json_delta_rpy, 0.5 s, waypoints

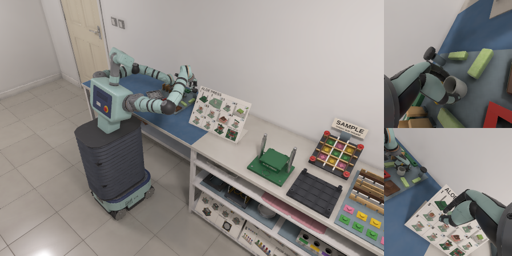R 454 -405 312, 0 0 -100, 100 9 0, 1, tips 13 29 105, 14 49 105, 5 36 62. L 641 -95 44, 0 1 -100, -90 44 0, 35, tips 13 -14 104, 18 -63 105, 3 -61 105. Base. Camera -781 -1512 1240, 59 53 -61, 68 -73 3

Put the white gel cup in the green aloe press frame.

{"right": {"grip": 0.02, "thumb": {"thumb_x": 0.2, "thumb_y": 0.4, "thumb_z": -0.4}, "index": {"index_x": -0.1, "index_y": -0.8, "index_z": 0.0}, "middle": {"middle_x": 0.0, "middle_y": -0.1, "middle_z": 0.0}}, "left": {"position": {"x": 0.0, "y": 2.0, "z": 25.4}, "grip": 0.26, "thumb": {"thumb_x": -0.2, "thumb_y": -5.4, "thumb_z": -0.8}, "index": {"index_x": -0.2, "index_y": 6.6, "index_z": -1.1}, "middle": {"middle_x": -0.1, "middle_y": 2.0, "middle_z": -0.6}}, "base": {"forward": 0.0, "left": 0.1, "turn_left": 0.0}}
